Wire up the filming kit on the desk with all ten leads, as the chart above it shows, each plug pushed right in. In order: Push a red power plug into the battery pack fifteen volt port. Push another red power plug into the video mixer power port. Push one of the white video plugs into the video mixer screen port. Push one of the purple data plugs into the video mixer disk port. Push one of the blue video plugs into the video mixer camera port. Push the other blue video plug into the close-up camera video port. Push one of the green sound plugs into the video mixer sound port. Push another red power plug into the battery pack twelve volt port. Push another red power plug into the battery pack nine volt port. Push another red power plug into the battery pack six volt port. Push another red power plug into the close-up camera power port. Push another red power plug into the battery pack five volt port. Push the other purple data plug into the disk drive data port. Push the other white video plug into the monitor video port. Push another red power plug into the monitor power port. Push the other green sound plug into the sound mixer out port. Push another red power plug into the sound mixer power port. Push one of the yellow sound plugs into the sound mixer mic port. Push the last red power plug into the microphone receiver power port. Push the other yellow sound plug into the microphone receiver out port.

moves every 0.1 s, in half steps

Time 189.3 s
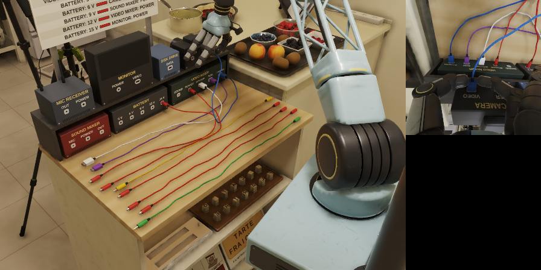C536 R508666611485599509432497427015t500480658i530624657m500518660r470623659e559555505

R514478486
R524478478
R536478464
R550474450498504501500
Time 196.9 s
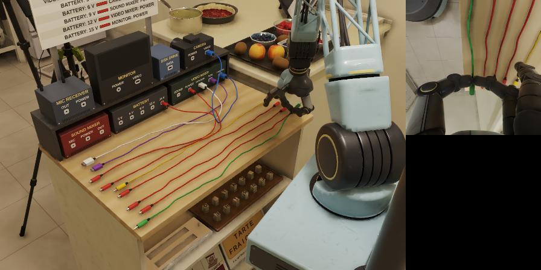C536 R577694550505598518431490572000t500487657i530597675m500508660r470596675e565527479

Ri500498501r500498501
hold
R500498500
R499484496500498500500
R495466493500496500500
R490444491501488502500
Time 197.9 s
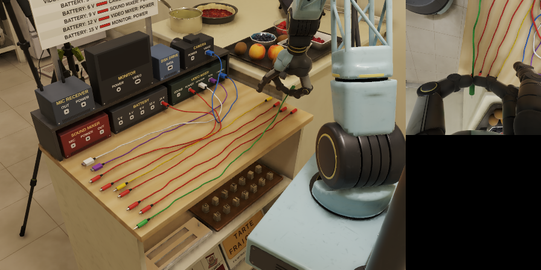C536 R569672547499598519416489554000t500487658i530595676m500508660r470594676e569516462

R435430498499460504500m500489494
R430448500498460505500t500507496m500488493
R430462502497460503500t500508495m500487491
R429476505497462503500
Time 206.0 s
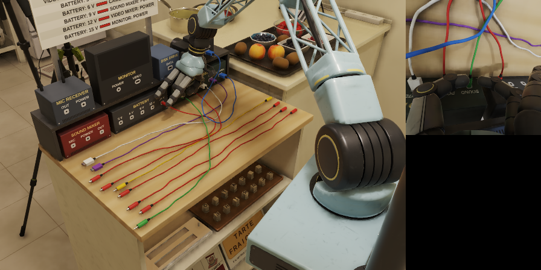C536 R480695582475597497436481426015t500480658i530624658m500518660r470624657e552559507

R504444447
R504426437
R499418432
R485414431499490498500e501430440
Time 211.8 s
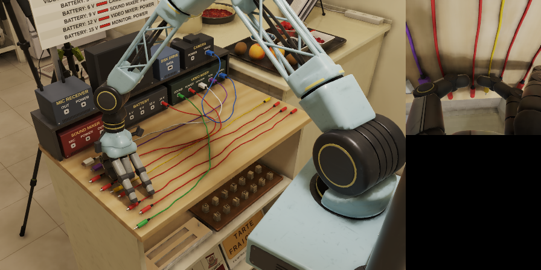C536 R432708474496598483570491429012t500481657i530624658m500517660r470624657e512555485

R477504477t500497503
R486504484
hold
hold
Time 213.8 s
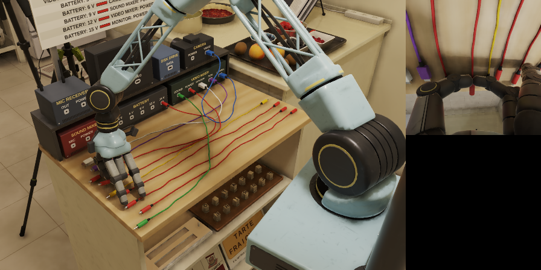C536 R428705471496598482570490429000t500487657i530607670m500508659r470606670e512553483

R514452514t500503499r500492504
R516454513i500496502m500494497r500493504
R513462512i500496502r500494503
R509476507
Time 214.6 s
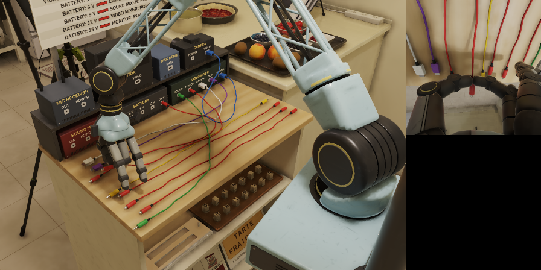C536 R432694474496598482570490429000t500487657i530598675m500508660r470595676e519547482

R506486504500502500500
R514468510500504500500
R521446516501512502500e534458477
R525430523503518501500e543446467
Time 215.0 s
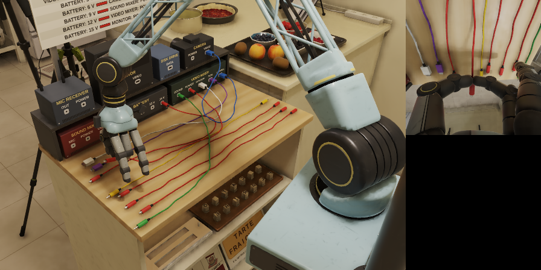C536 R434688476495598483567491426000t500487657i530598675m500508660r470595676e523542480

R533416531503526501500t500504498i500499500
R541412542502534499500t500505498m500492496
R545420552504538499500t500506497i500498500m500491495
R543432554504540499500t500507497m500489494
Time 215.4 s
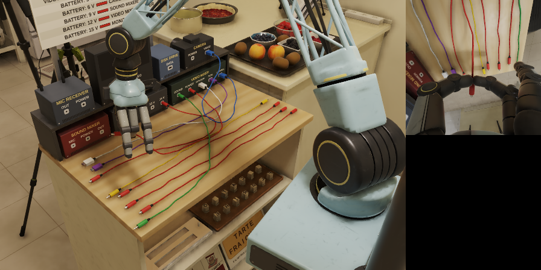C536 R442669485490599488546494411000t500487657i530595676m500508660r470595676e535530472

R541446555504540499500t500508496m500487493
R541458560504540499500t500509495m500486491
R538472558504538499500
R536482557504538499500
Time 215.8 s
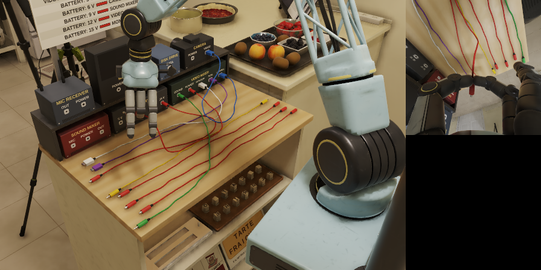C536 R450662497488599493519496402000t500487658i530595676m500508660r470595676e542523466

R537490559503538497500
R535496562503540497500
R532498563504540499500
R532500563506538498500
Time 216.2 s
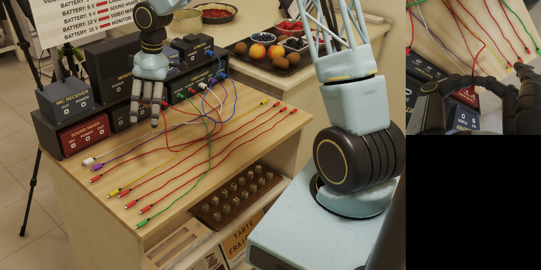C536 R457661510488599498491497400000t500487658i530595676m500508660r470595676e544522464

R530502564505538496500
R527506562503538497500
R526512565503540497500
R527520567503540497500
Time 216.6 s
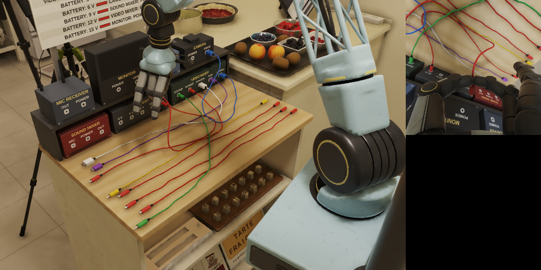C536 R463662524491600503464500407000t500487658i530595676m500508660r470595676e543523466

R523536568503540497500
R518550568505538496500
R515566569505538496500
R511578566503536497500
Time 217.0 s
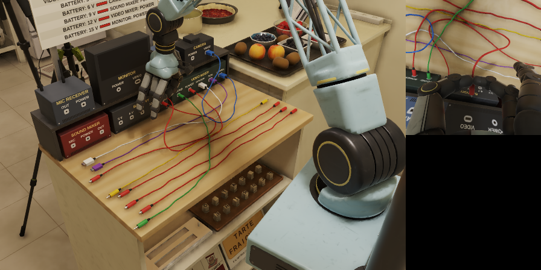C536 R466674538495600507439502420000t500487658i530595676m500508660r470595676e537529472

R506592564501530497500
R500596558501522497500
R493590545
R489576534
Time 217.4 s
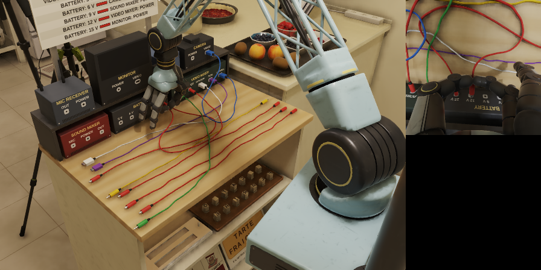C536 R466692549497600507429503429000t500487658i530595676m500508660r470595676e528542483

R487558524
R489542517
R491528512
R494516507503500501500t500506497i500499501m500490494r500499500
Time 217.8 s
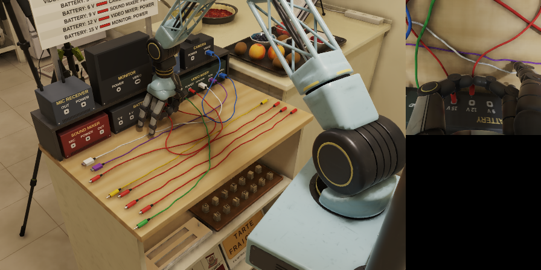C536 R464700552497600507430503429000t500487658i530595676m500508660r470595676e524550488

R497508503t500504498m500493496
hold
R500502500
hold
hold
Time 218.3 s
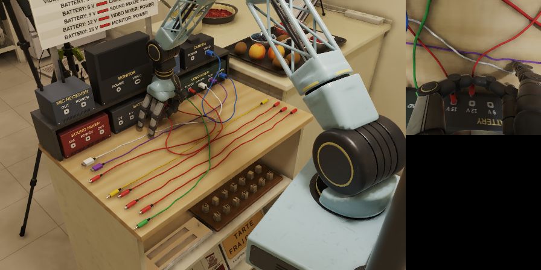C536 R463701553497600508429504429000t500487658i530594677m500508660r470594676e524550489

hold
R493500505
R486502509
R481502513
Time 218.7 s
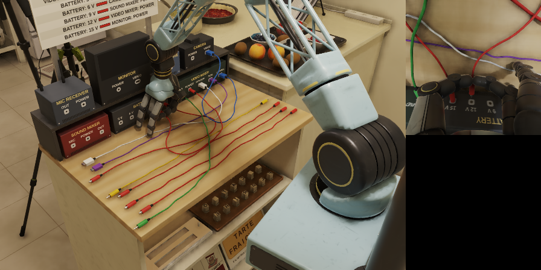C536 R462701554497600508429504429000t500487658i530594677m500508660r470594676e523551489

R484502514
R486500514
R488502513
R489504510
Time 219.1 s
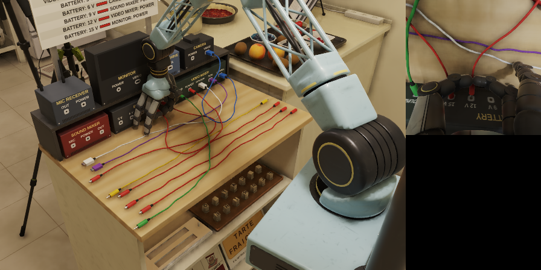C536 R459702556497600508429503429000t500487658i530594677m500508660r470594676e521554490

R491506510
R492504507
R494502507
R497498503503498501500
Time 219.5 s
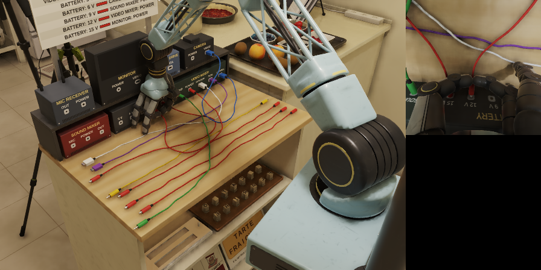C536 R457702558497600508430503429000t500487658i530594677m500508660r470594676e520556491

R499496503
R498492501503498503500
R496490501503496503500t500505497m500492495r500501500
R496486501503496503500t500506496m500490494
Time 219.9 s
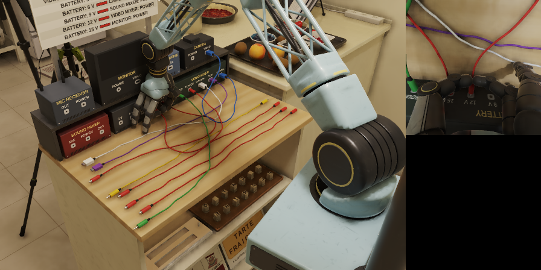C536 R457702558495599510431504428000t500487658i530594677m500508660r470594676e521555491

R497486503503496503500t500507496m500489494
R497490503t500508495m500487492
Rt500509494m500486491
Rt500510494m500485491
hold
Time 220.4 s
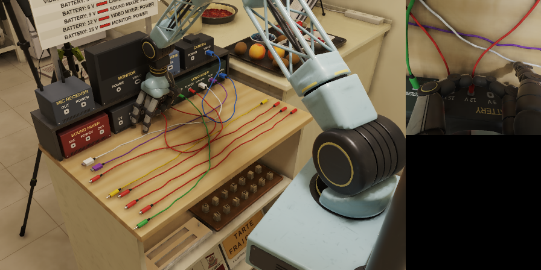C536 R457700558494599511432504427000t500487659i530594677m500508661r470595676e522554491

hold
R493492505504496505500
R488490509507494506500
R485488512507494506500
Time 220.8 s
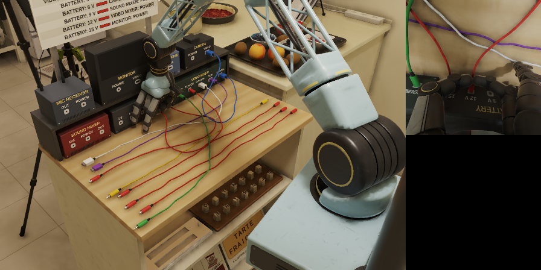C536 R457700559492599513434504425000t500487659i530594677m500508661r470595676e523553491

R483490513504496505500
R486494509
R486494509
hold
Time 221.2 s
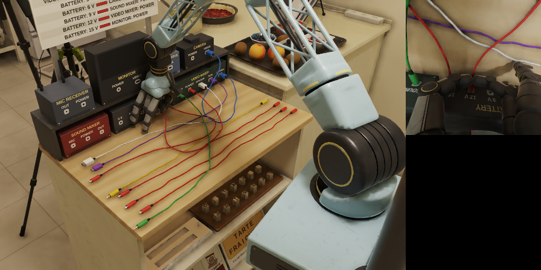C536 R456700559491599513434504425000t500487659i530594677m500508661r470595676e523553491

hold
R491494503
R496494499i500501500
R497494499t500506495i500508496m500490493r500507496
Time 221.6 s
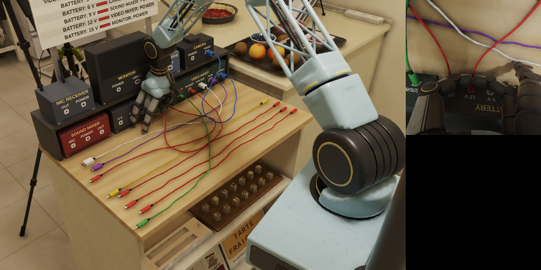C536 R456700559490599513434504425000t500487659i530595676m500508661r470595676e524553491

Rt500499498i500518490m500501497r500517491
Rt500494500i500527482m500509499r500521487
Rt500494500i500522484m500510500r500518488
R499496503t500494499r500514489
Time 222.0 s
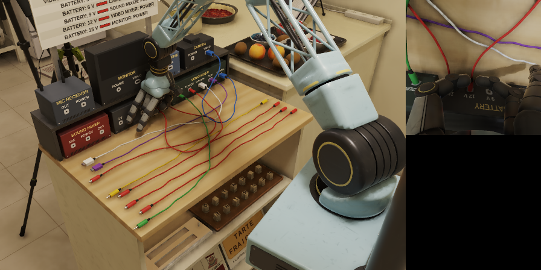C536 R456699559490599513435504424010t500482658i530621659m500516660r470618663e524552490

Rt500495499r500509492
Rt500497499m500501500
Rt500500499
R501492497t500501500
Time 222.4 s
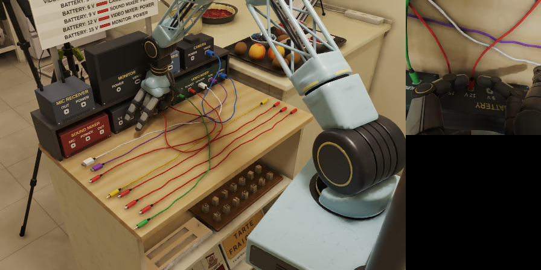C536 R456699559490599514435504424016t500479657i530624657m500518660r470624657e524552490

R504482494
R511472490t500501501
R518468485
R528454479
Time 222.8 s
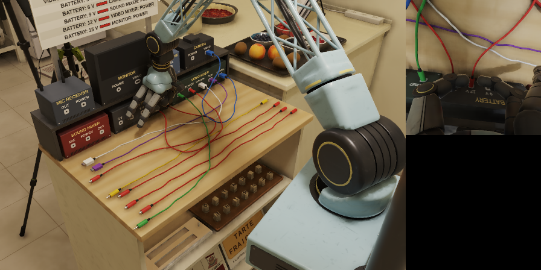C536 R458694557490598514435504424015t500480658i530624657m500518660r470624657e526548488

R540436477
R554418478500504500500e544434456
R565412485498508501500e550434452
R571410495498518501500e552440451
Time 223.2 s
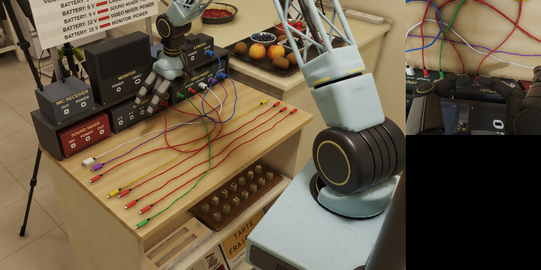C536 R470677553489598515432503427014t500480658i530624657m500518660r470624657e535535480

R577414506496528501500e549448454
R582424515496536501500e542456459
R585436516496540501500e536462465
R585454518496542501500
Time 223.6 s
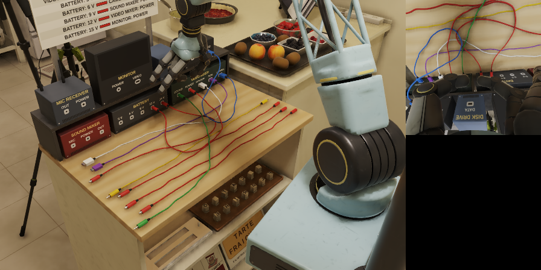C536 R487662556492598515416501446014t500480658i530624657m500518660r470624657e545525471

R583468517496542501500
R583482517496540501500
R585490516498540501500
R583494517499540503500
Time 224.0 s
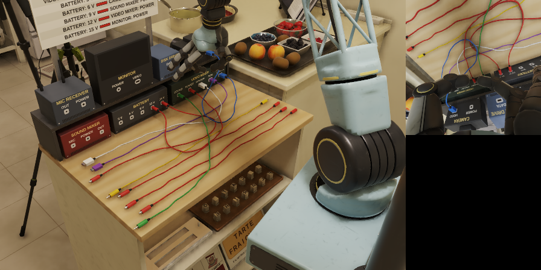C536 R504658560494599516404499473014t500480658i530624657m500518660r470624657e550521467

R581498517499540503500
R583502517499540503500
R583502517501540502500
R582502519501540502500
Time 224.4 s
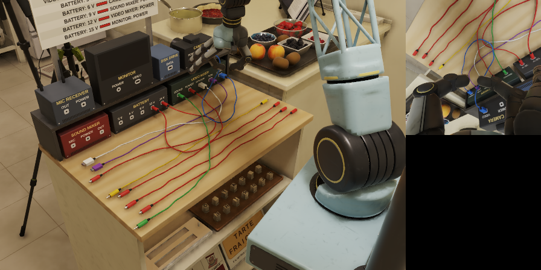C536 R520659564496599517400496502014t500480658i530624657m500518660r470624657e554520466

R582502521501540502500
R584504520501540502500
R584504520501540502500
R585504522501540502500
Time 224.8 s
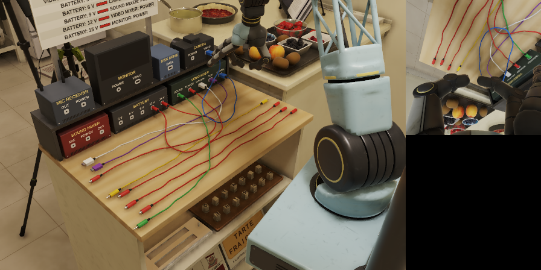C536 R538659568499599517405494530014t500480658i530624657m500518660r470624657e557520467

R586508526501540504500
R589520527501540504500
R588532530501540502500
R581556530503538501500
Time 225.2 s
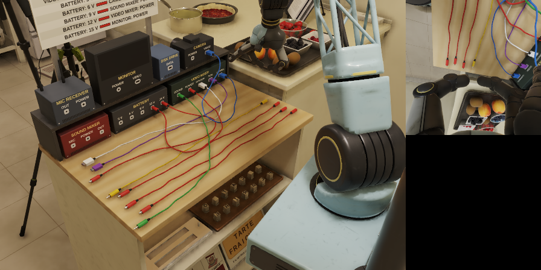C536 R555664574502598517418492556014t500480658i530624657m500518660r470624657e559523472

R571574531503534501500
R551582522503528501500
R530578517503520501500
R512564509502512499500
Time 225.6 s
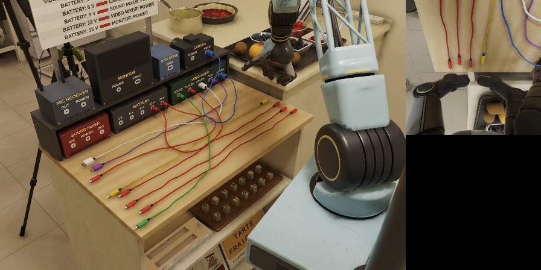C536 R565681579504598518429490570014t500480658i530624657m500518660r470624657e560531483

R502546506502506499500
R497530503
R498518501
R500508500
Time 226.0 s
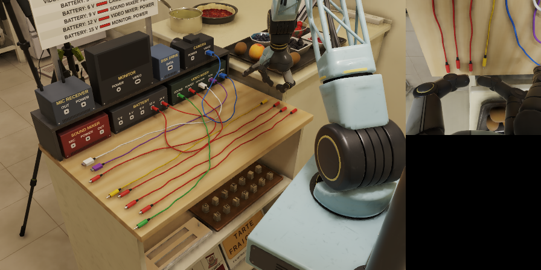C536 R565686580505598518430490571014t500480658i530624657m500518660r470624657e559535487

R500504500
hold
hold
hold
R497512497
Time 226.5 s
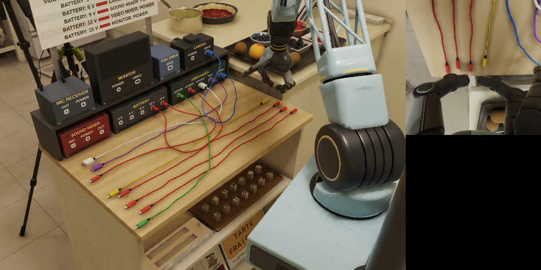C536 R565687580505598518430490571014t500480658i530624657m500518660r470624657e559535487

R493530492500496500500
R487556488500494500500
R486572484500492500500
R489572487500494500500
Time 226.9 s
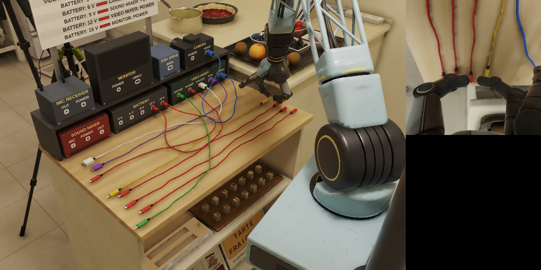C536 R562699577504598518427490568014t500480658i530624657m500518660r470624657e558539492

R493560492500496500500
R496544495
R496534495
R499522498
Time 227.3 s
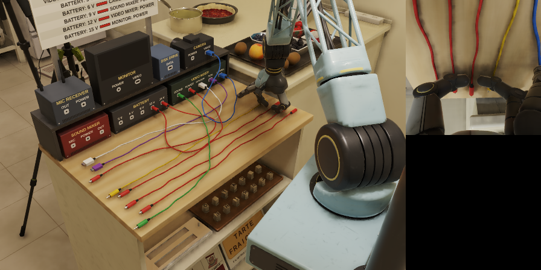C536 R562707576504598518427490567014t500480658i530624657m500518660r470624657e557545497

R499516498
R500508500
R500506500
hold
